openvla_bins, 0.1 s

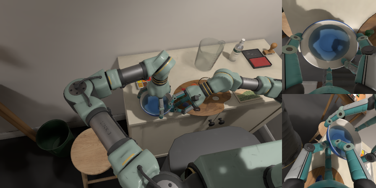R 135 62 809, -81 49 31, -30 -81 51, 9, tips 0 -7 145, 9 6 147, -18 7 147. L 68 32 819, -1 56 83, 74 -55 39, 142, tips 0 81 146, 69 -38 146, -67 -38 147. Camera 1563, 2 -56 -83

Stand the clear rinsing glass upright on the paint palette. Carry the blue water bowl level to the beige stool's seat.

128 126 124 128 128 128 0 128 128 128 128 128 128 128 128 128 128 126 124 128 128 128 228 128 128 128 128 128 128 128 128 128
